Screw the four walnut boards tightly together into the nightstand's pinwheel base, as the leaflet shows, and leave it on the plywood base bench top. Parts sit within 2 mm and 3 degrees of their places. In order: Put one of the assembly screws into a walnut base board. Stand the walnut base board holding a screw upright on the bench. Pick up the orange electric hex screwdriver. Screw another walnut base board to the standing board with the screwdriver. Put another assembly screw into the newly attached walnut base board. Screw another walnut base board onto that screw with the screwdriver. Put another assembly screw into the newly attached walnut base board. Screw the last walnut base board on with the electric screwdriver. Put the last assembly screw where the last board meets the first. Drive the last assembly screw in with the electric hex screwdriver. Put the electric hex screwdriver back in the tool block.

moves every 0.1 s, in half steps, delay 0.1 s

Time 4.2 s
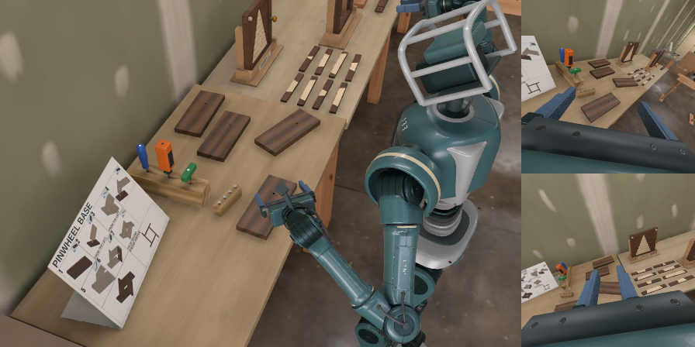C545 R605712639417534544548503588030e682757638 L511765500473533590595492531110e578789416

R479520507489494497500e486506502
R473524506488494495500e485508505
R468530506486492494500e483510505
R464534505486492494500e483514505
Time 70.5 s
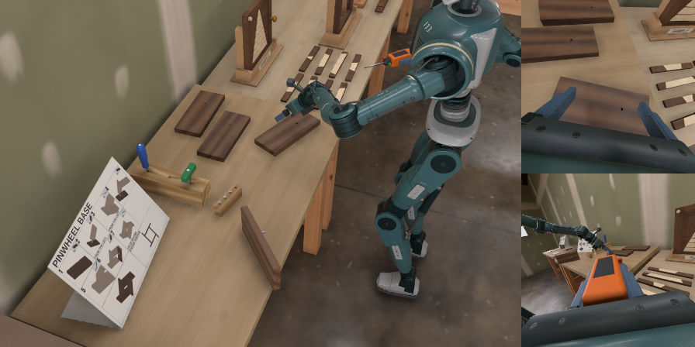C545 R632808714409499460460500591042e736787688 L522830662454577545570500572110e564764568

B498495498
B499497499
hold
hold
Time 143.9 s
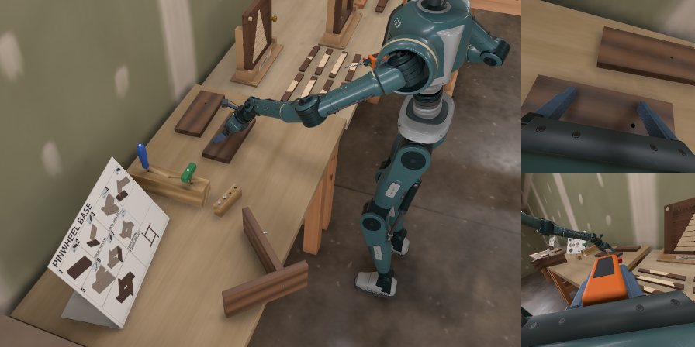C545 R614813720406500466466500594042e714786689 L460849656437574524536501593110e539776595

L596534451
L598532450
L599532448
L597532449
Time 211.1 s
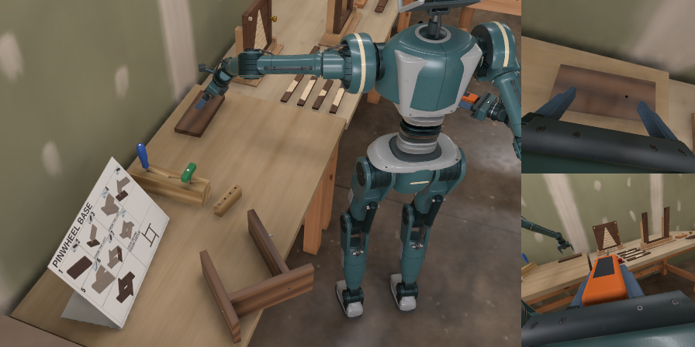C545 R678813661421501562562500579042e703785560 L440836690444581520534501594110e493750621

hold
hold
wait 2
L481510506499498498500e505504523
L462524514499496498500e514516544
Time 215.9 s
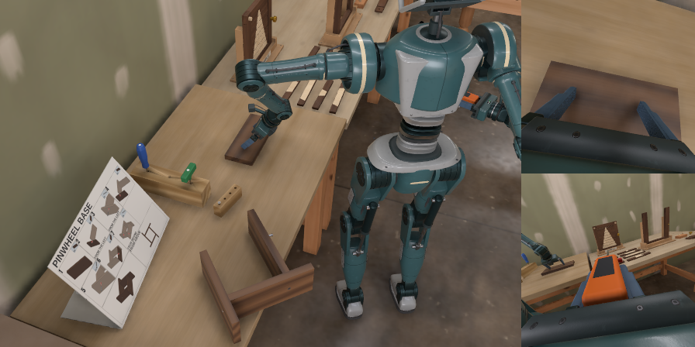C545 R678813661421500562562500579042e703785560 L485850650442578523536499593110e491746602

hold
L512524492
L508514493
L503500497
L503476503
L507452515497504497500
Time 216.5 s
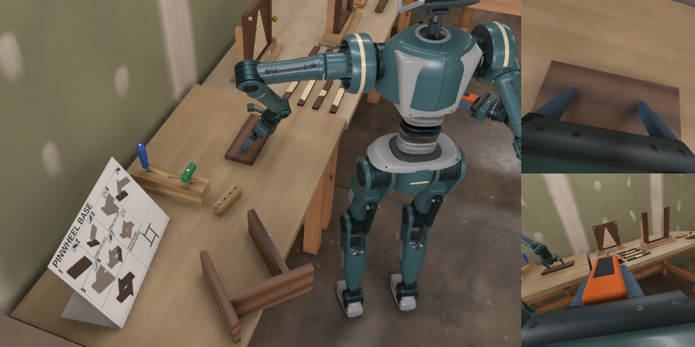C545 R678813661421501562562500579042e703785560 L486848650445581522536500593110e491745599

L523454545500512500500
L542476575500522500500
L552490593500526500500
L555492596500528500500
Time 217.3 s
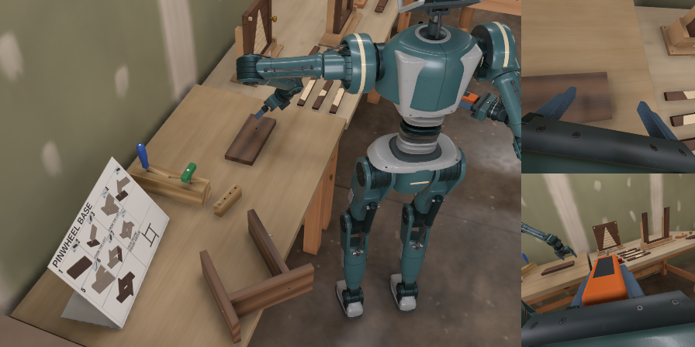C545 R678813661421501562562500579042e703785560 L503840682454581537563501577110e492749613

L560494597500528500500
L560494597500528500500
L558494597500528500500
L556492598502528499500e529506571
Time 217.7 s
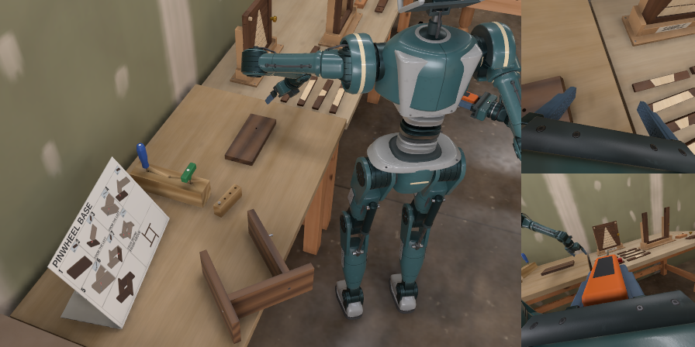C545 R678813661421501562562500579042e703785560 L517838705463581546579501562110e497753632

L557492595502528499500e530500570
L559492595499526498500
L559492595499526498500
L557492595502528499500
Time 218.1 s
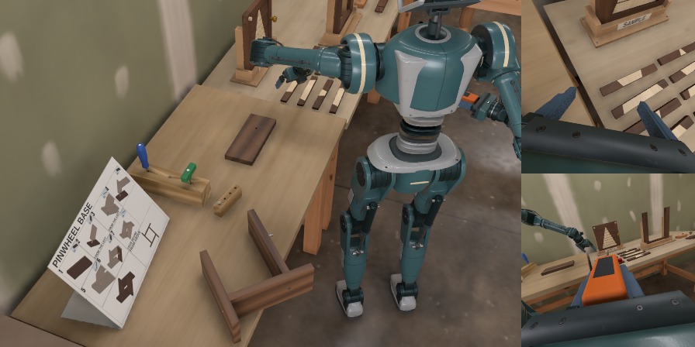C545 R678813661421501562562500579042e703785560 L529836726474581552589500545110e504753647

L557492593502528499500
L558492593500528500500
L558492591500526500500
L552494586502524499500
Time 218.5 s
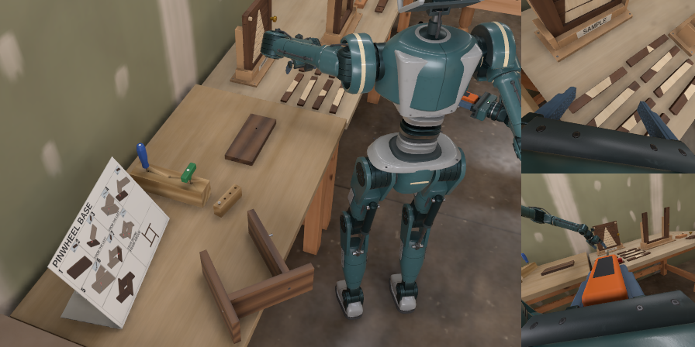C545 R678813661421501562562500579042e703785560 L540835743483581556596500528110e512754657

L544494572502520499500
L533494552502516499500
L517496528
L505500509
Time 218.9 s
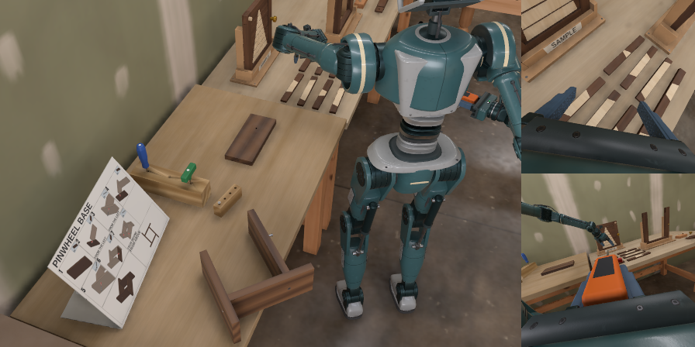C545 R678813661421501562562500579042e703785560 L549833757491581558599500515110e522755666

L500500500500500500500
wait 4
L498502501
L497502499
hold
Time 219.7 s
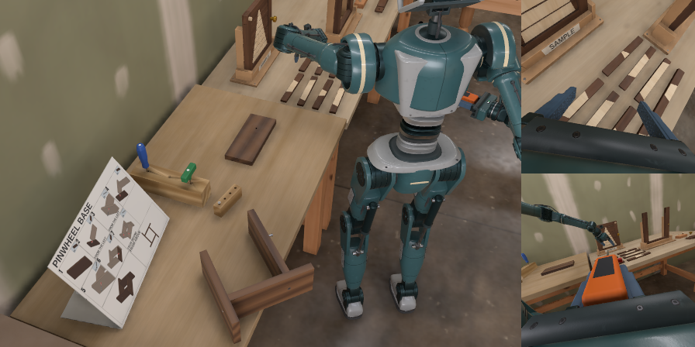C545 R678813661421500562562500579042e703785560 L549833758491581558599500515110e523755667

hold
hold
B500499502
B501497508
B502494518
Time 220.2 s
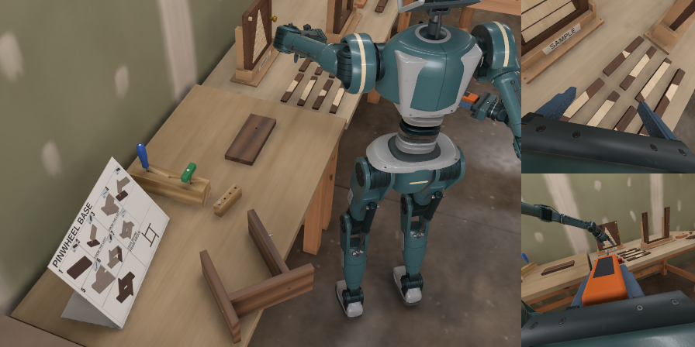C545 R678813662421501561561500579042e704785561 L548833757491581558599500516110e522755666

B503490528
B505487536
B506484544
B507481552
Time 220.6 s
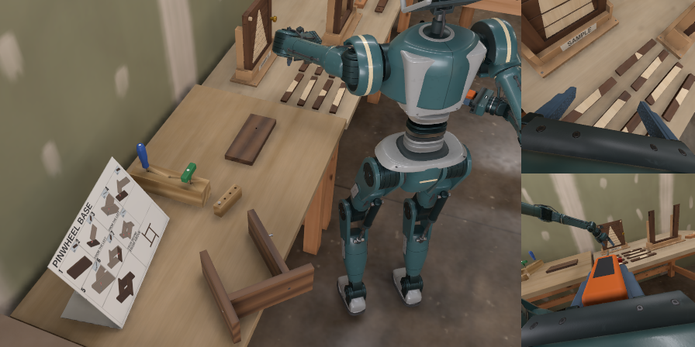C545 R676813669415500553553500585042e712785571 L537833751485581557597500525110e521755657

B508478560
B509476566
B510475572
B511473576
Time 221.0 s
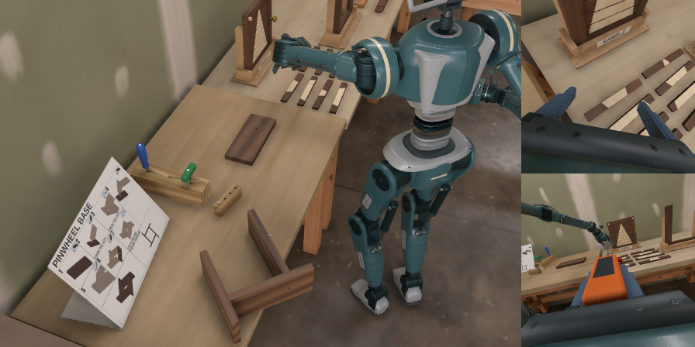C545 R672813681407500538538500593042e722785587 L522833738476581554591500541110e521755646

B512472579
B512471583
B512471583
B512470584
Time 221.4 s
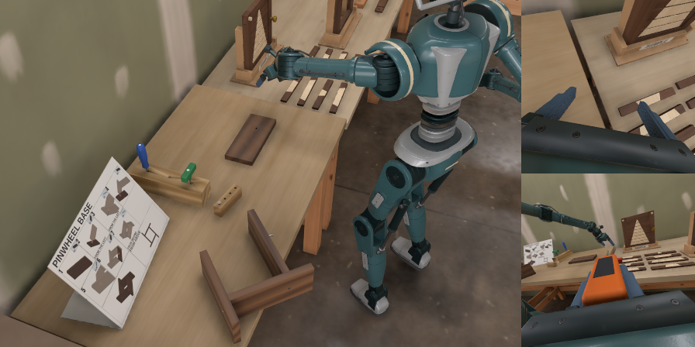C545 R663813696401500515515500599042e733785616 L503833717464581547579500561110e524755627

B512470583
B512471581
B511472578
B511474574
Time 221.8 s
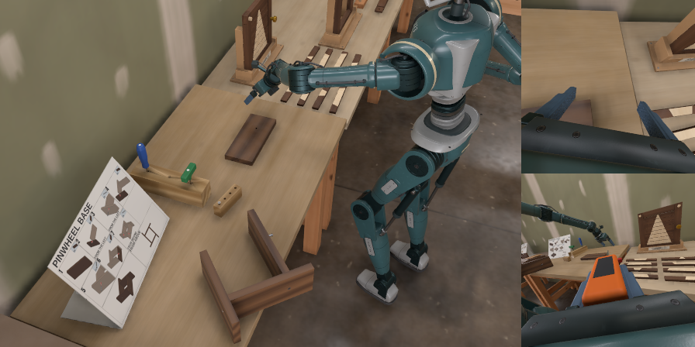C545 R650813709400500491491500600042e738785649 L490833690454581537562500578110e532755608

B510476569
B509478564
B507480557
B506482549
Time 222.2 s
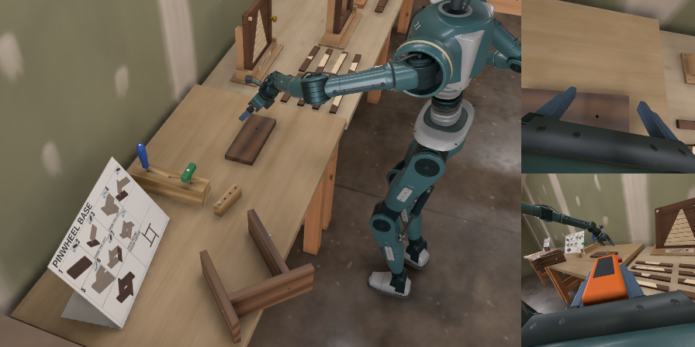C545 R636813718405501469469500595042e734785682 L484833664447581526543500590110e545755592

L500500500 B505485540
B504488533
B503492523
B502495514
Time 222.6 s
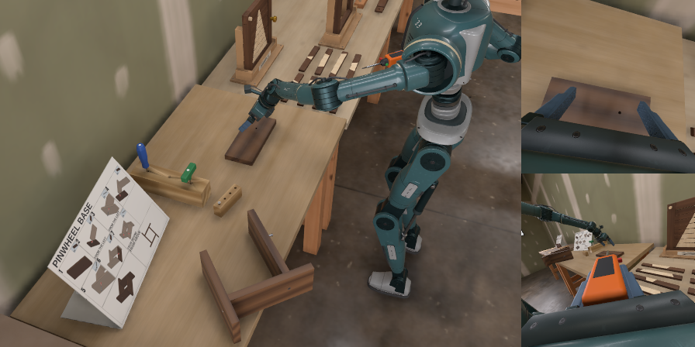C545 R630813720408500460460500592042e731785693 L483833653445581520535500594110e550755587

hold
hold
hold
hold
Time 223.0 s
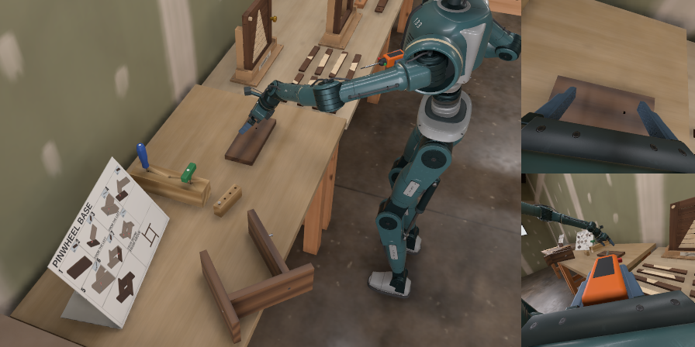C545 R629813721409500459459500591042e730785696 L483833651444581520533500594110e551755586

hold
L489516506
L476532512500502500500
L467550517
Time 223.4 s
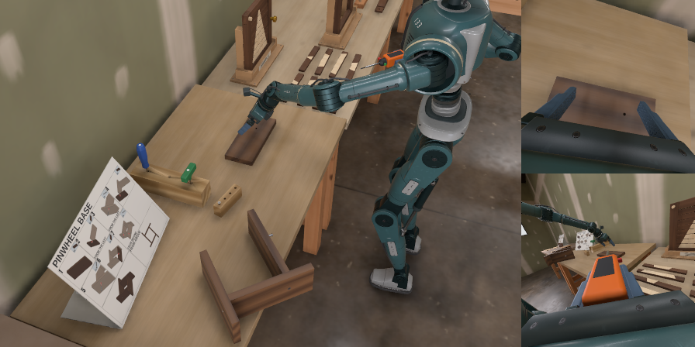C545 R629813721409501459459500591042e730785696 L481837653444581520534500594110e552757590

L464556518500502500500
L474554512
L487544506
L494534502
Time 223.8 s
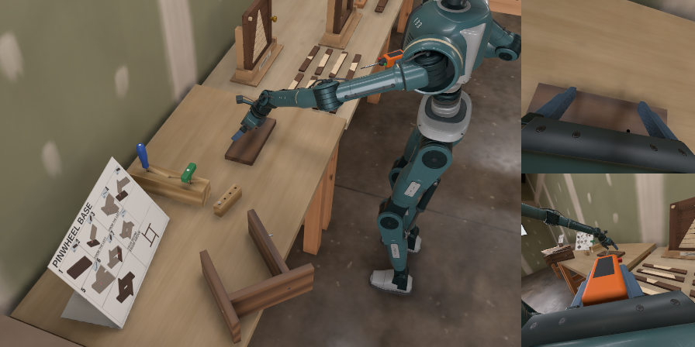C545 R629813721409501459459500591042e730785696 L475846655445581520535500594110e553764599

L498526501
L502526499
L502532499
L502534499
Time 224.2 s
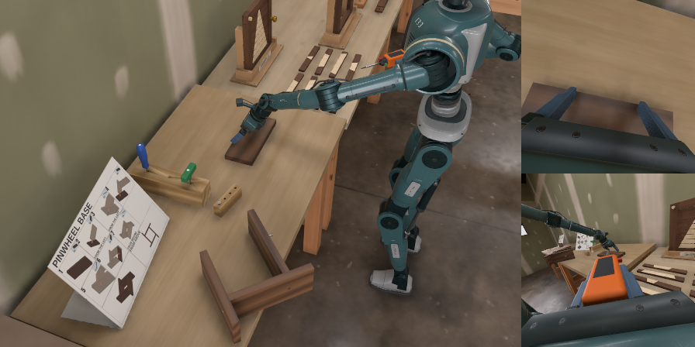C545 R629813721409500459459500591042e730785696 L475849655443580520534500594109e554768602

hold
hold
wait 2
L509534495
L517534493
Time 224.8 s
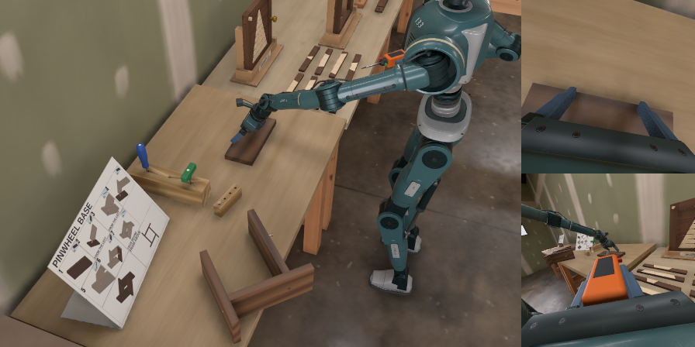C545 R629813721409500459459500591042e730785696 L475849655443580520534500594110e554768602

L531534484
L547534477
L566534464498502492500
L579536456
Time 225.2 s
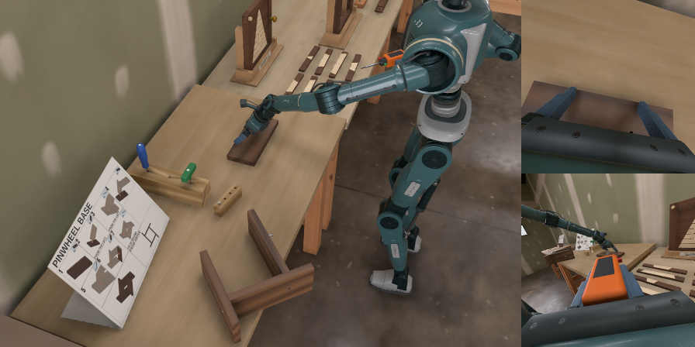C545 R629813721409500459459500591042e730785696 L481849653442579521535500594109e553766594

L587534450
L595534447e513498427
L596534447
L595532447
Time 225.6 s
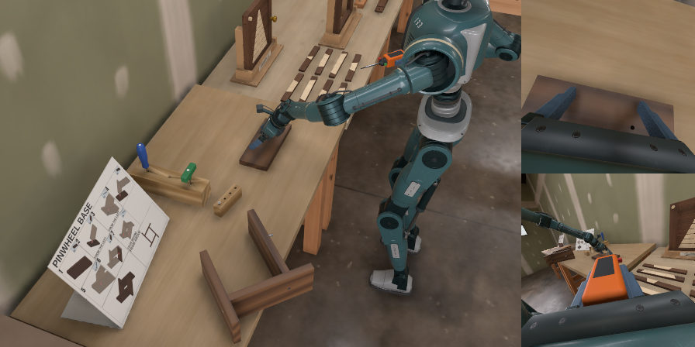C545 R629813721409500459459500591042e730785696 L496849645442578522536500593110e556764578

L596532447497500490500
L595532447
L593532448
L595530447
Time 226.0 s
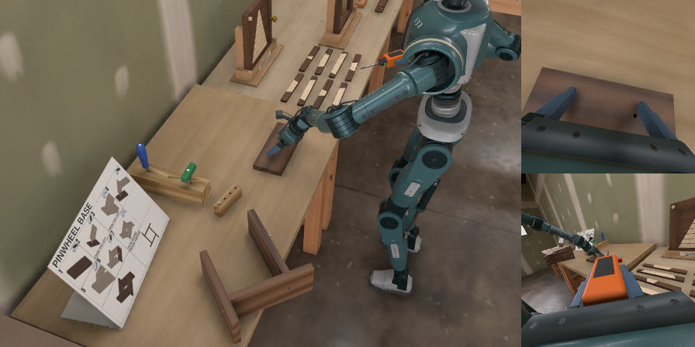C545 R629813721409500459459500591042e730785696 L511849637441578522536501593110e560765567

L595530447496500489500
L595530447
L593528448
L587528450
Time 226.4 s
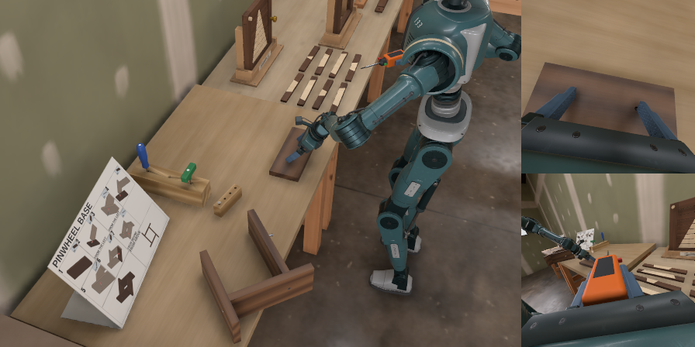C545 R629813721409500459459500591042e730785696 L528850628442579522537501593109e566765556

L586528452499500490500
L584528453
L570528461
L559526467
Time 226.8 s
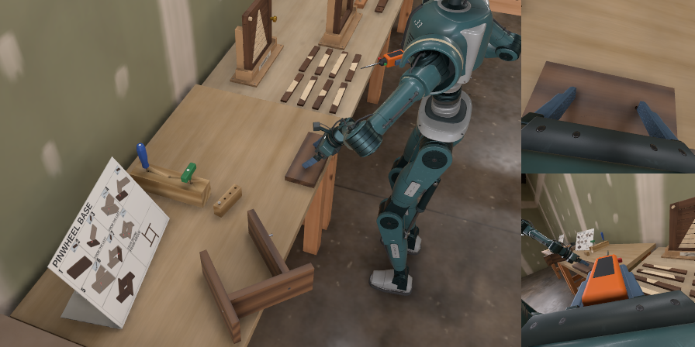C545 R629813721409500459459500591042e730785696 L544850620442578523538502593110e574764546

L544526474
L533526479
L524526484
hold
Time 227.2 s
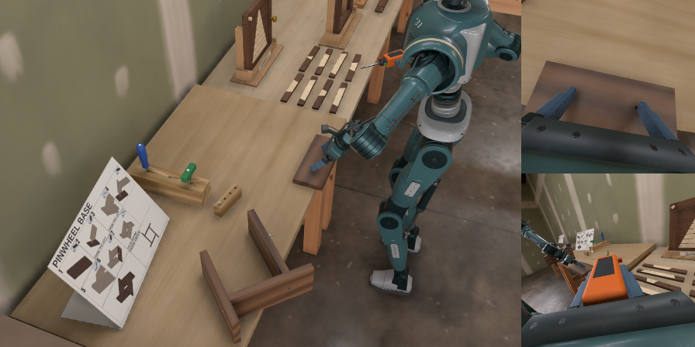C545 R629813721409500459459500591042e730785696 L549850617442579522538502592110e576764544

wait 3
L517526488
L523526486
L528526483
L530526482
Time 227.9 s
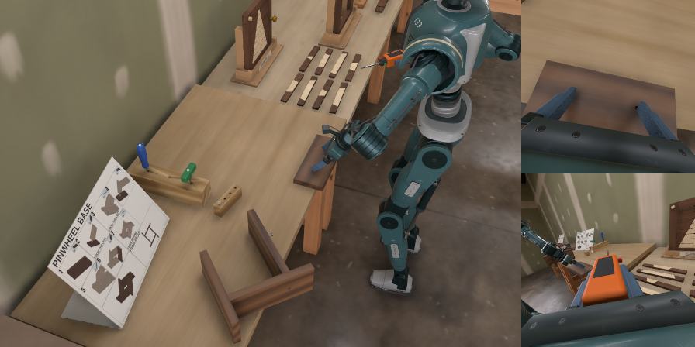C545 R629813721409500459459500591042e730785696 L550850617442579522538501592110e577764543

L517526488
hold
hold
hold
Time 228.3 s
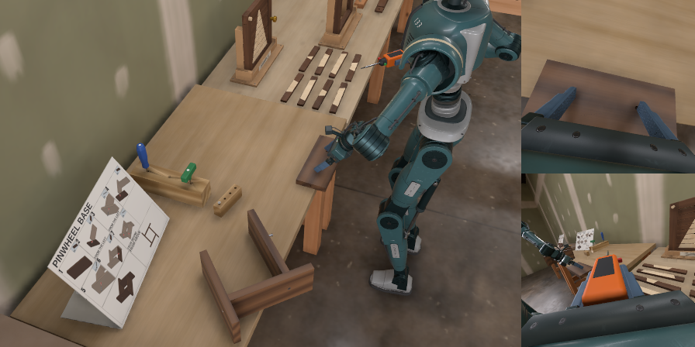C545 R629813721409500459459500591042e730785696 L551850616442579522538501593110e578764543

hold
L509514495e491494505
L504500499
L502476499498500494500
L501452502498502501500
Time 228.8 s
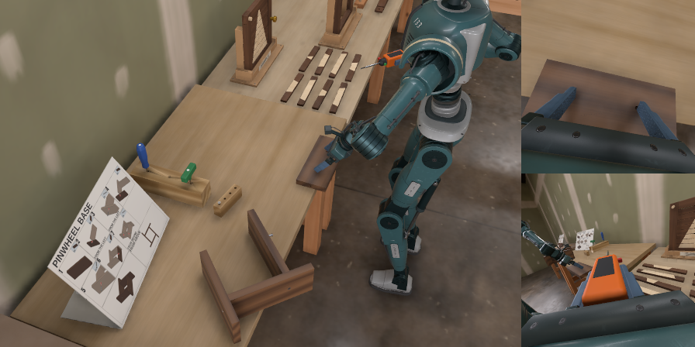C545 R629813721409501459459500591042e730785696 L551850616444580522538501593110e577763544

L503452503496510514500
L509470501491518524500
L513482500489522526500
L511484503488522529500
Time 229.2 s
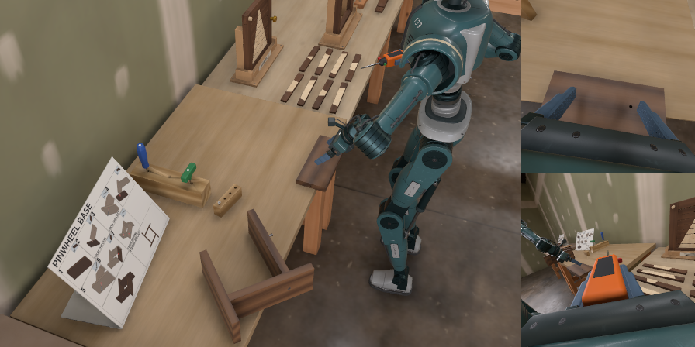C545 R629813721409501459459500591042e730785696 L553841617438575523545510589110e579761541

L513486502488522529500
L511486503488522529500
L511488503488522529500
L513488502489522531500
